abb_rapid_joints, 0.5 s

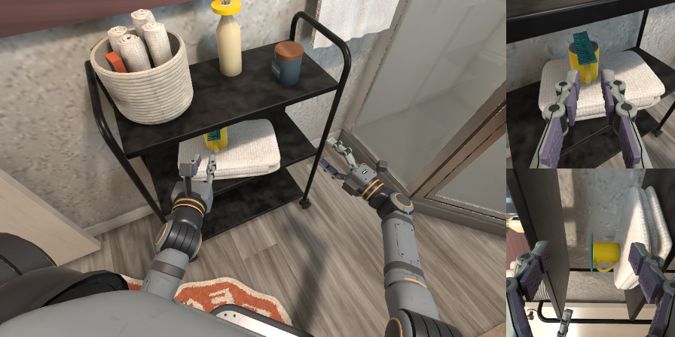R joints 22 -1 54 99 -58 -17, 640 -22 630, 55 84 0, 0 0 -100, 84. L joints -38 -6 133 -37 -22 -146, 451 267 697, 94 26 -23, 27 -96 0, 24. Torso joints 483. Head 19 54. Camera 121 24 1208, 55 19 -81, 33 -95 0
T_ROB_R: MoveAbsJ [21.9,-0.5,53.6,99.2,-57.7,-17.3], vmax, fine, tool0;
T_ROB_R: g_MoveTo 83.9;
T_ROB_L: MoveAbsJ [-37.6,-5.5,132.6,-37.5,-21.6,-146.1], vmax, fine, tool0;
T_ROB_L: g_MoveTo 23.5;
Set_torso [483.0];
Set_head [19.1,53.9];

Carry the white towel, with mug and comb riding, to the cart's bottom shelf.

T_ROB_R: MoveAbsJ [22.2,-0.5,52.6,99.6,-57.8,-18.1], vmax, fine, tool0;
T_ROB_L: MoveAbsJ [-37.6,-5.5,132.1,-38.4,-21.2,-145.1], vmax, fine, tool0;
Set_torso [430.8];
Set_head [18.9,54.1];
